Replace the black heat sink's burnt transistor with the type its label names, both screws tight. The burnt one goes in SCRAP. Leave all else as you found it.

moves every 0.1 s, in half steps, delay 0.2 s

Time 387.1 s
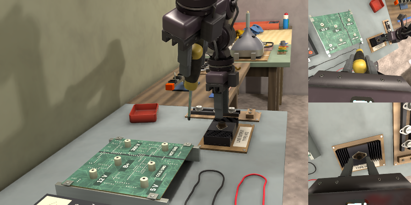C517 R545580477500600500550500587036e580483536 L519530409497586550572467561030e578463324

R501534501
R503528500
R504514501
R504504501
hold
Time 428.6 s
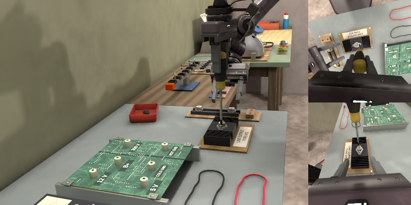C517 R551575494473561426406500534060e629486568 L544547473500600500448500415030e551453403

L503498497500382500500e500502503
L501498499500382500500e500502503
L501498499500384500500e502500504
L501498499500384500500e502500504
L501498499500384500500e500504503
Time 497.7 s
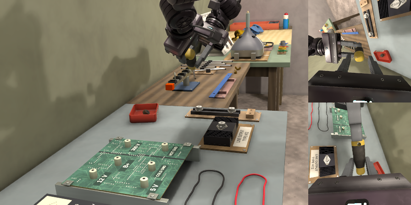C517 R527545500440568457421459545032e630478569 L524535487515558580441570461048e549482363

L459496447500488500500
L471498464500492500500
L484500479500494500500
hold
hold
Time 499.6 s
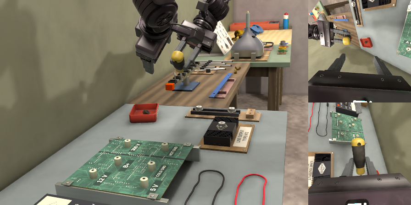C517 R514545489444568453418459539032e610478565 L501531457498557582450570450080e552481342

B533516544
B525512534
B515507521
hold
hold
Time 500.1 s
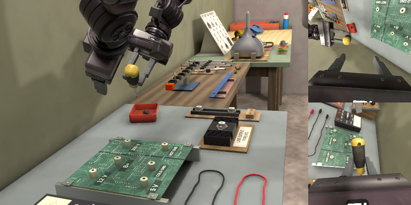C517 R485546457453568444412459524032e568478550 L478532423484557581460571442080e550481319

hold
hold
hold
hold
hold
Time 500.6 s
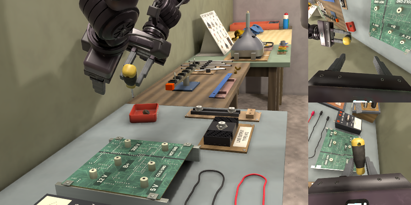C517 R485545456453568443412459523032e566478549 L478531422483557580460571441080e550481318

hold
hold
hold
R495498509503502497500
R485498522507506493500
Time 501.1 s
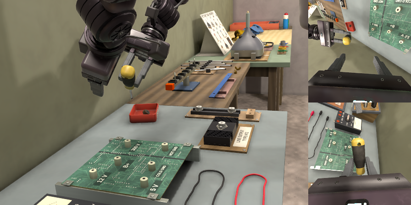C517 R484545455454568443412459523032e565478549 L478532421483557580461571441080e550481318

R476498538514510488500
R468504555519514482500
R457518572526520478500
R450532582530522476500
R447548585530524476500
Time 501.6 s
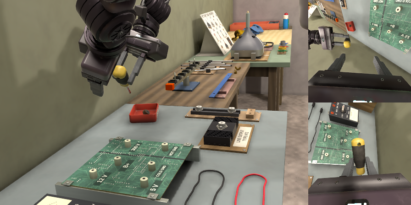C517 R479546463457577453410465526032e562476547 L478532421483557580461571441080e550481318

R450560582529524478500
R454572575529522481500e433502443
R460580569528520485500
R462584558522516488500
R466588545517512491500
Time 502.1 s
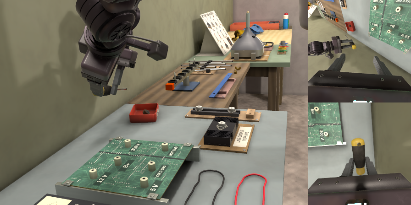C517 R463563488470595488411477538032e543476533 L477532421483557580461571441080e550481318

R470580529
R476566516504502501500
R486550509
R492532506
R497514503500500500500
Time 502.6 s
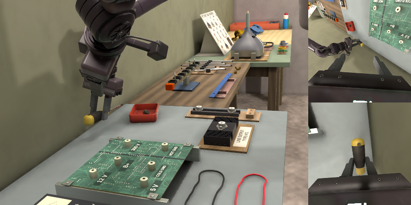C517 R455583497475597500412478543032e535484522 L477532421483557580461571441080e550481318

hold
hold
R496512502
R489528503
R493528502
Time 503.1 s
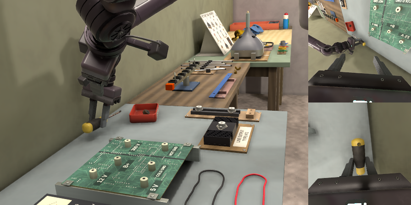C517 R453588498475597500413478543032e534486520 L478532421483557580461571441080e550481318

R497518500
R501508501
hold
hold
R504498498
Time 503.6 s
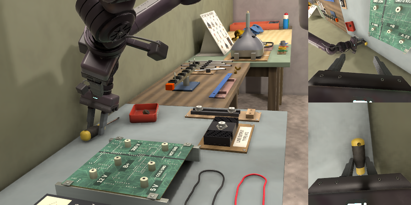C517 R451594498475597500413478543032e532490515 L477532421483557580461571441080e550481318

R504498498500500500510
R504498498500500500509
hold
hold
R504496498
R507484498
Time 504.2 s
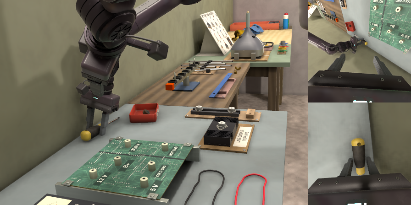C517 R451594498475597500413477543041e532490515 L478532421483557580461571441080e550481318

R510464501500500500539
R517438505
R523418511
R526404525
R525400537
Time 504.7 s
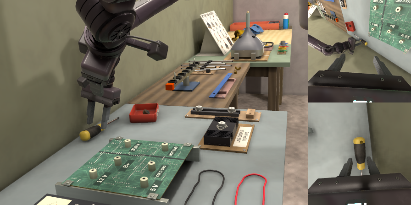C517 R453587499475597500412478543041e534486520 L477532421483557580461571441080e550481318

R524408542
R521422536
R515442525
R510462515
R506482505
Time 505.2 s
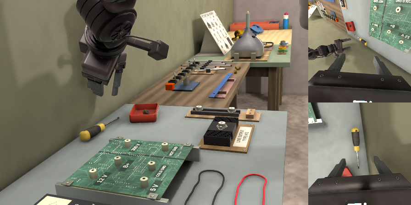C517 R459562508475597500413477543080e543474533 L478532421483557580461571441080e550481318

hold
hold
hold
hold
hold
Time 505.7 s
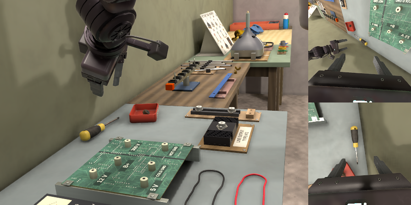C517 R460557510475597500412478543080e545472535 L477532421483557580461571441080e550481318

hold
hold
hold
hold
hold
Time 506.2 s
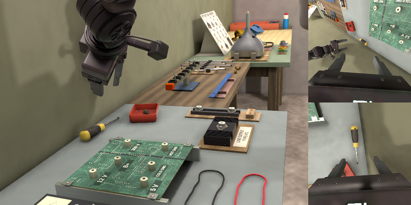C517 R460557510475597500412478543080e545472535 L478532421483557580461571441080e550481318

hold
hold
hold
hold
hold
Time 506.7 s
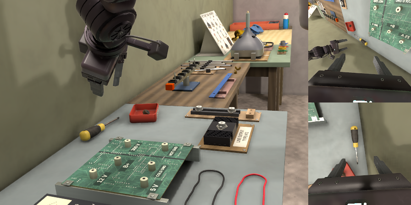C517 R460557510475597500412478543080e545472535 L478532421483557580461571441080e550481318

done
